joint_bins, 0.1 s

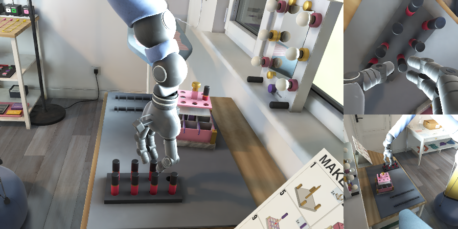R joints 1 126 -68 95 -21 35 13, 252 -983 853, 1 6 -100, 19 98 7, 24, tips 0 -24 177, 15 22 178, -15 22 178. Torso joints 609. Base. Camera -219 -1343 1337, 71 49 -50, 61 -78 11

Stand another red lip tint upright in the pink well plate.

128 128 128 128 128 128 128 41 128 128 128 128 128 128 128 128 128 128 128 128 128
